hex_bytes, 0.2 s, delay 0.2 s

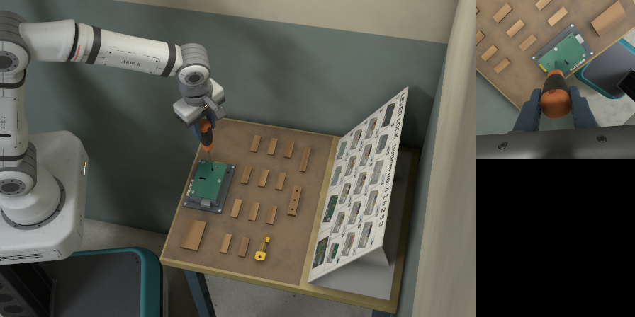R -186 1305 963, -1 100 0, -75 -1 -66, 32. Base. Camera 1544, -7 83 55, 100 8 0

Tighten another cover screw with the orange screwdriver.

7B07CC7FF8037FE290FF2800800800
